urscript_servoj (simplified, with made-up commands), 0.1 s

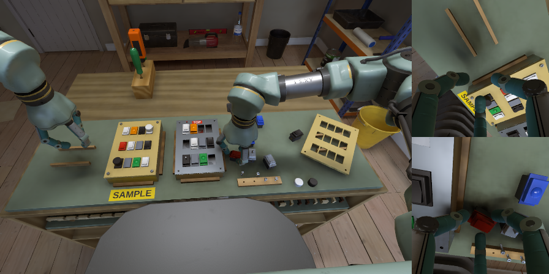R joints 90 32 -106 114 -123 90 -14, 433 -121 56, 0 0 -100, -33 -94 0, 38, tips 0 -27 147, 23 13 147, -23 13 147. L joints 98 61 -98 112 -120 106 17, 446 325 148, 0 0 -100, 100 -1 0, 37, tips 0 27 146, 23 -14 147, -23 -14 147. Torso joints 324. Base. Head -4 52. Camera 101 -4 577, 61 -4 -79, -7 -100 0
right: servoj([1.5697, 0.5558, -1.8414, 1.9868, -2.1530, 1.5786, -0.2529])
right: rq_move(187)
right: set_thumb([0.000, -0.027, 0.147])
right: set_index([0.023, 0.013, 0.147])
right: set_middle([-0.023, 0.013, 0.147])
left: servoj([1.7063, 1.0641, -1.7078, 1.9594, -2.1029, 1.8431, 0.2996])
left: rq_move(188)
left: set_thumb([0.000, 0.027, 0.146])
left: set_index([0.023, -0.014, 0.147])
left: set_middle([-0.023, -0.014, 0.147])
set_torso([0.324])
set_base([0.000, 0.000, 0.0000])
set_head([-0.0671, 0.9094])

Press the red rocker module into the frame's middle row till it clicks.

right: servoj([1.5662, 0.5564, -1.8428, 1.9871, -2.1572, 1.5754, -0.2512])
right: rq_move(190)
right: set_thumb([0.000, -0.025, 0.147])
right: set_index([0.022, 0.012, 0.147])
right: set_middle([-0.022, 0.012, 0.147])
left: set_thumb([0.000, 0.026, 0.146])
left: set_index([0.022, -0.013, 0.146])
left: set_middle([-0.023, -0.013, 0.146])
set_base([0.000, 0.000, -0.0003])
